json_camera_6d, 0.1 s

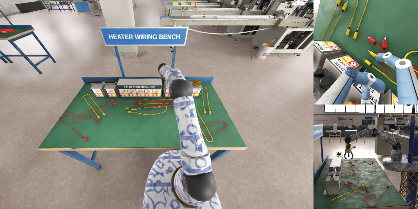R 162 -87 862, 47 60 65, -88 31 35, 48, tips 0 28 102, 29 17 147, -29 17 147. Base. Head 0 49. Camera 710, 0 -66 -75
{"arm": {"position": [0.162, -0.087, 0.862], "rotation": [-0.009, 0.736, -0.677, -0.884, 0.310, 0.349], "gripper": 0.048, "thumb": [0.000, 0.028, 0.102], "index": [0.029, 0.017, 0.147], "middle": [-0.029, 0.017, 0.147]}, "base": [0.000, 0.000, 0.000], "head": [0.000, 0.851]}

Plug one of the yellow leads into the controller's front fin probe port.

{"arm": {"position": [0.155, -0.083, 0.873], "rotation": [0.008, 0.748, -0.664, -0.876, 0.326, 0.356], "gripper": 0.048, "thumb": [0.000, 0.028, 0.103], "index": [0.029, 0.017, 0.147], "middle": [-0.029, 0.017, 0.147]}, "base": [0.000, 0.000, 0.000], "head": [0.001, 0.851]}
